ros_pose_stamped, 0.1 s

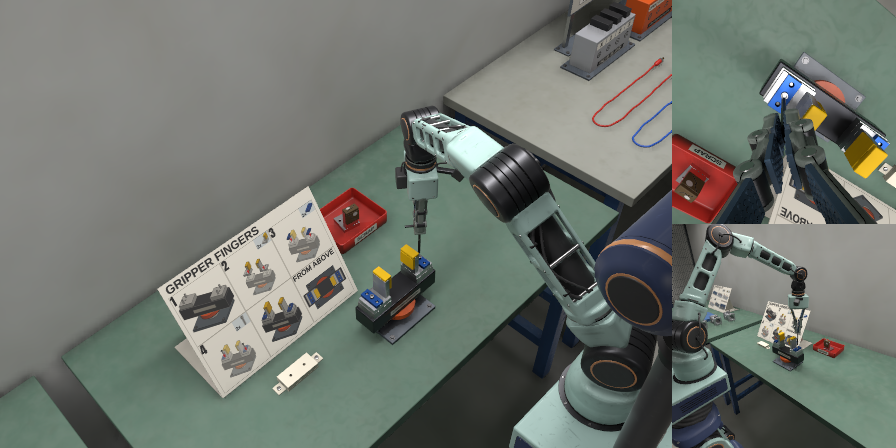R 539 -72 249, -1 0 -100, -76 65 1, 4. Base. Camera -176 749 1426, 53 -43 -73, -68 -73 -6
pose: {position: {x: 0.5389, y: -0.0717, z: 0.2487}, orientation: {x: 0.421, y: -0.907, z: -0.003, w: 0.007}}
gripper: {position: 0.0039}
base: {forward: 0.0000, left: 0.0000, turn_left: 0.000}

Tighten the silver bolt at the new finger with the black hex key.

pose: {position: {x: 0.5382, y: -0.0724, z: 0.2487}, orientation: {x: 0.628, y: -0.778, z: -0.001, w: 0.007}}
gripper: {position: 0.0000}
